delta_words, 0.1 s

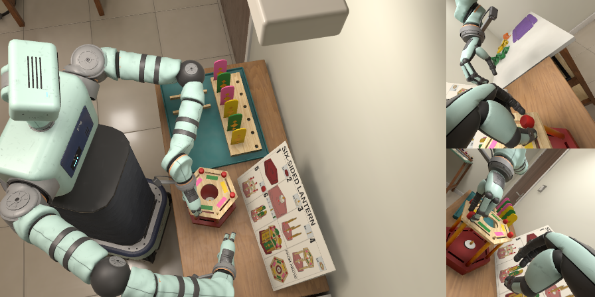R 30 1239 204, 5 95 32, 29 -32 90, 25, tips 13 21 104, 18 58 105, 3 59 105. L -78 1272 328, 0 100 0, -53 0 85, 15, tips 12 -20 105, 13 -60 105, 5 -36 62. Base. Camera 1439, 1 92 39, 100 -2 0

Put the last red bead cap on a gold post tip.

R right 0 open 1t500500500i500500500m500500500 L left 1 up 16 away 7 cw 1 open 3t500502500i500499500m500500501 B500500500
